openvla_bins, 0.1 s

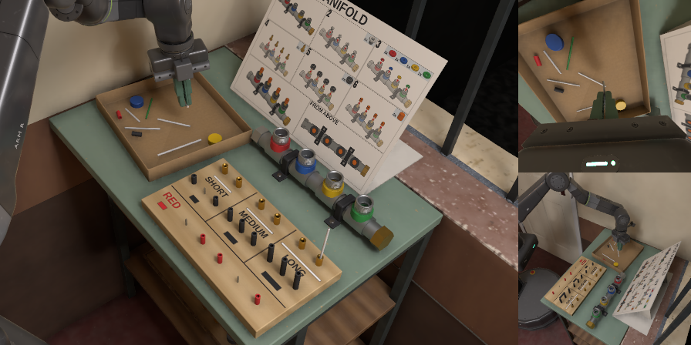R -154 -152 1220, 3 70 71, 93 -27 23, 3. Base. Camera 855, 7 -69 -72

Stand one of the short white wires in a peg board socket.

136 134 117 115 129 121 0 128 128 128
